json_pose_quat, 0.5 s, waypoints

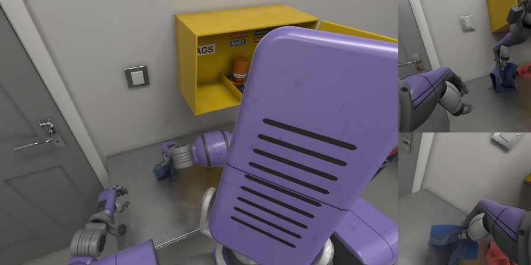R 576 20 107, 17 7 -98, 99 0 17, 1, tips 15 37 125, 22 52 126, 5 53 127, -13 49 122. L 475 211 93, 38 -42 -82, -91 0 -43, 25, tips 15 -26 125, 21 -66 125, 4 -67 125, -13 -66 122. Base. Camera 19 119 824, 65 -28 -70, -38 -92 2
{"right": {"position": [0.576, 0.020, 0.107], "rotation": [0.035, 0.702, 0.706, 0.087], "gripper": 0.001, "thumb": [0.015, 0.037, 0.125], "index": [0.022, 0.052, 0.126], "middle": [0.005, 0.053, 0.127], "ring": [-0.013, 0.049, 0.122]}, "left": {"position": [0.475, 0.211, 0.093], "rotation": [0.000, -0.639, 0.709, -0.300], "gripper": 0.025, "thumb": [0.015, -0.026, 0.125], "index": [0.021, -0.066, 0.125], "middle": [0.004, -0.067, 0.125], "ring": [-0.013, -0.066, 0.122]}, "base": [0.000, 0.000, 0.000]}

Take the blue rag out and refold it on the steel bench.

{"right": {"position": [0.512, 0.019, 0.060], "rotation": [0.049, 0.701, 0.705, 0.098], "gripper": 0.000, "thumb": [0.021, 0.081, 0.101], "index": [0.018, 0.025, 0.112], "middle": [0.005, 0.039, 0.119], "ring": [-0.012, 0.047, 0.121]}, "left": {"thumb": [0.015, -0.027, 0.125], "ring": [-0.013, -0.067, 0.122]}}
